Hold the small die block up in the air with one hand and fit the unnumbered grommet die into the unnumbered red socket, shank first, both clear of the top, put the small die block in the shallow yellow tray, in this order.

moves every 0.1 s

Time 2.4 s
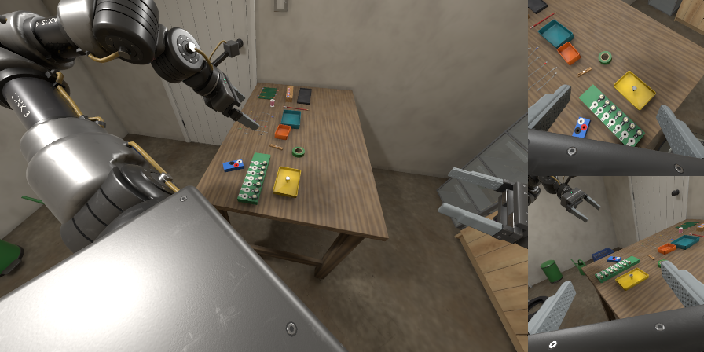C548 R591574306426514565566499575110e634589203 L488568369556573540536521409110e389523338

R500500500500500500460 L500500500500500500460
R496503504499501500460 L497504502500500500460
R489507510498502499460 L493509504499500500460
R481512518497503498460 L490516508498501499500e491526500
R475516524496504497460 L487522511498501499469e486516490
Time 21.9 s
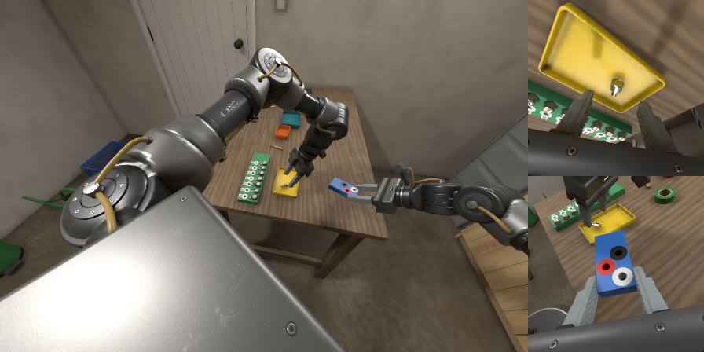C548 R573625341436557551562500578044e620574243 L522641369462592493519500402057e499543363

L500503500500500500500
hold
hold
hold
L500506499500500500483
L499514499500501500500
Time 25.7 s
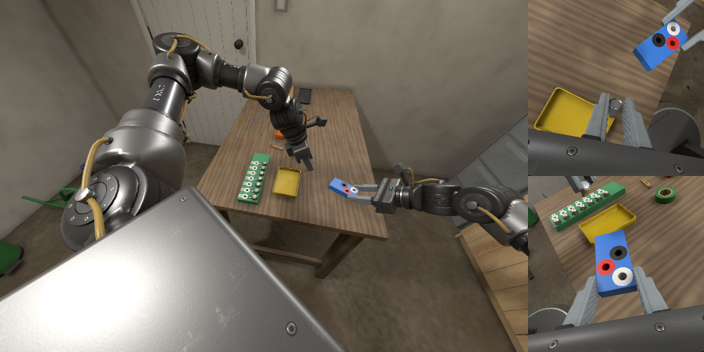C548 R572626341436557551562500578044e621574243 L540614361549587496501495400018e447538372

L523489486501502480500
L523492485500503480500
L523495486500503481500
L523496486501503481500
L523497485501503480500e496524501
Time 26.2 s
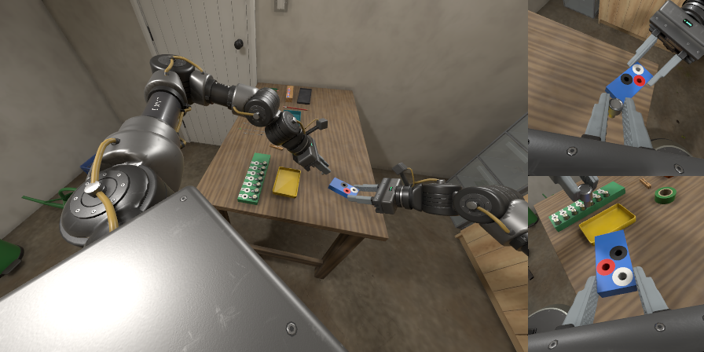C548 R572626341436557551562500578044e621574243 L552610353576565494495497400018e441549372

L522498484500503480500
L522498485500502481500
L522500485500502485500
L522505484500501489500
L521509485
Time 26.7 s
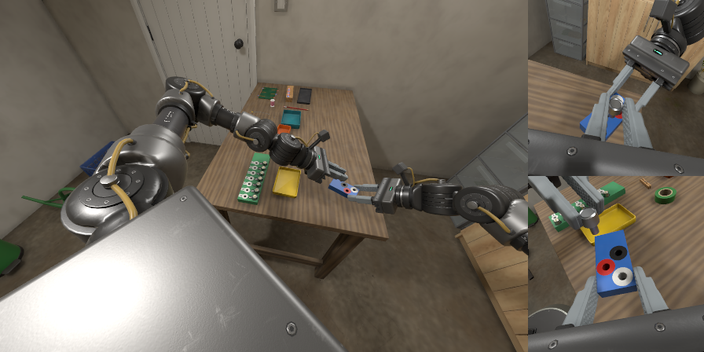C548 R573625341436557551562500578044e621574243 L563609346590542492491499400018e444562372

L517512487
L510512492
L504511496501501500500
hold
L500502499500500500500
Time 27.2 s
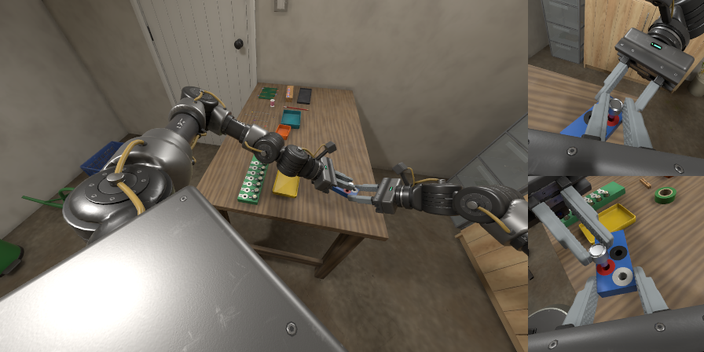C548 R573625341436557551562500578044e621574243 L569615341592539491490500400018e451567372

hold
hold
L500500500
L500502501
L500503500
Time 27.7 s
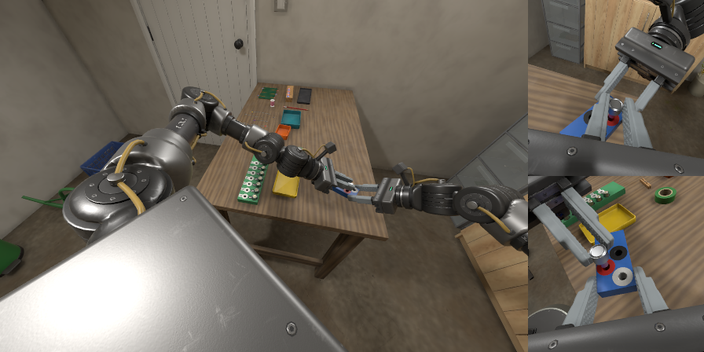C548 R572625341436557551562500578044e621574243 L569615342592539491491500400018e451567372

L500504500
L500504500
L499503499
L499503499
L500504500
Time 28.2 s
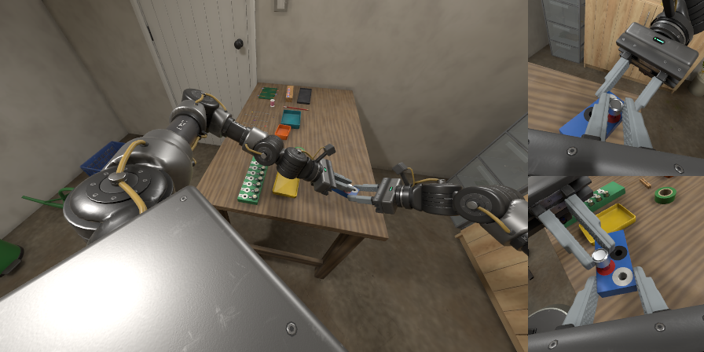C548 R572625341436557551562500578044e621574243 L569617342592539491491500400018e451568372

L500505500
L500505500
L500505500e502501500
L500505500e502501500
L500504500e501501500
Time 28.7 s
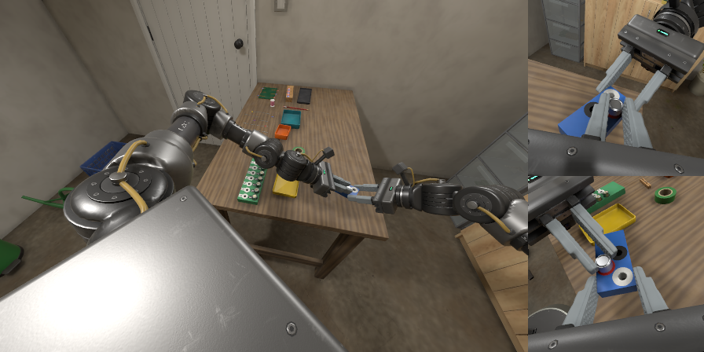C548 R572625341436557551562500578044e621574243 L569620342592539491491500400018e451570372

hold
hold
hold
L500500500500500500510
L500500500500500500506
hold
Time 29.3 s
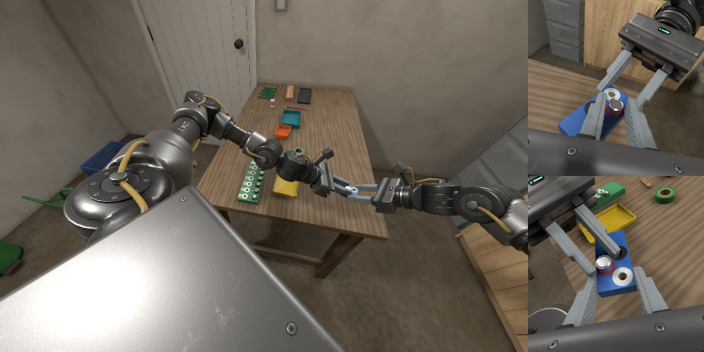C548 R572625341436557551562500578044e621574243 L569620342592539491490500400024e451570372

hold
L497496499
L491489500
R496500502500502500500 L481482502500499500500
R489500506500505500500 L470478503500499501500
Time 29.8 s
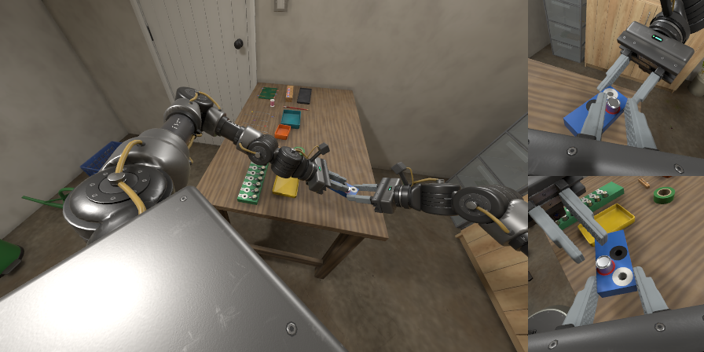C548 R571625342437557552564500577044e620574243 L563615342591540492491500400024e446567372

R479501511500509500500 L461477504500498503500
R472502515500512500500 L455478505500496505500
R467503518501515500500 L452482508500496506500
R464503520501517500500 L452486512500496506500
R461505520500518500500 L452489518499495506500
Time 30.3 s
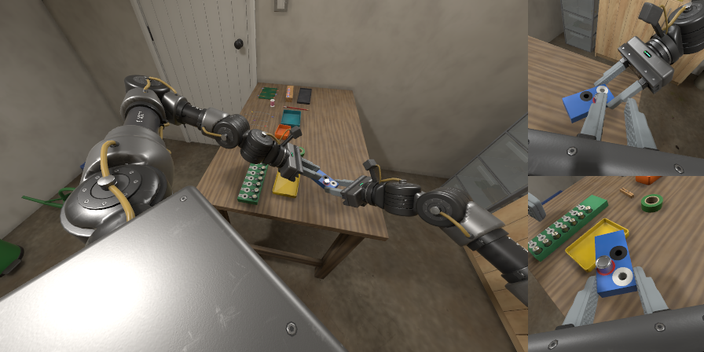C548 R555627351452557566581500559044e614582247 L539606347588548498499499400024e422557367

R461506521500518500500 L452492523499495507500
R462507521501518500500 L454494527500496507500
R462508520501518500500 L455495530500496506500
R463510519500518500500 L456496532500495506500
R463512519500518500500 L457496533500495507500
